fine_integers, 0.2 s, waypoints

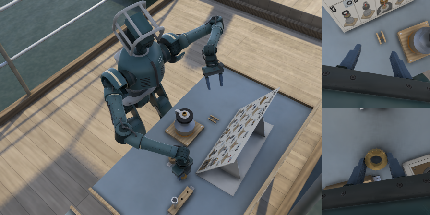R 589 -231 32, 0 0 -100, -3 100 0, 47. L 389 235 208, 45 -21 -87, -44 -90 -1, 65. Base. Camera 1083 -711 1458, -50 39 -78, 67 74 -7
58892,-23070,3220,-536,31397,11,4657,38938,23474,20847,28631,-6657,7592,6532,0,0,0

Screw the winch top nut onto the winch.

56557,-20542,6288,-2544,31295,24,3814,38922,23476,20855,28631,-6657,7595,6532,-20,8,0
